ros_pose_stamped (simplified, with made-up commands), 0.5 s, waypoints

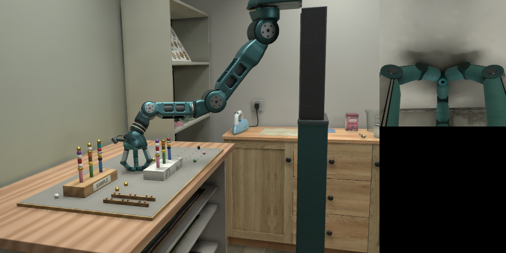R 534 286 10, 1 0 -100, -53 -85 0, 10, tips 0 -13 137, 11 7 137, -12 7 137. Base. Camera -104 1545 405, 31 -94 -16, -95 -31 -3
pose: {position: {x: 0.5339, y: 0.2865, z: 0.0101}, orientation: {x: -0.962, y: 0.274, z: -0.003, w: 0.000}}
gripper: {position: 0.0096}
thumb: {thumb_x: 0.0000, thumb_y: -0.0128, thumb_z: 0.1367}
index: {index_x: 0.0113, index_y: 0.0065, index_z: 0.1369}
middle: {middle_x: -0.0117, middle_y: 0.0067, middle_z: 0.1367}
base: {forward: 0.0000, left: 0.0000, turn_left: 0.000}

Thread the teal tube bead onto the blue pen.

pose: {position: {x: 0.5345, y: 0.2863, z: 0.0087}, orientation: {x: -0.961, y: 0.277, z: -0.003, w: 0.002}}
gripper: {position: 0.0000}
thumb: {thumb_x: 0.0000, thumb_y: -0.0098, thumb_z: 0.1338}
index: {index_x: 0.0053, index_y: 0.0035, index_z: 0.1319}
middle: {middle_x: -0.0057, middle_y: 0.0037, middle_z: 0.1317}
